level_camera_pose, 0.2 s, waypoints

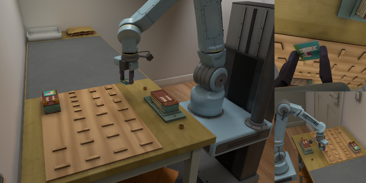R -31 385 856, -1 100 -1, 70 0 -71, 43. Camera 1247, 0 45 89, 100 1 0
R492596464499600499570500429043

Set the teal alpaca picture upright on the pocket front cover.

R501596459499600500510500400040
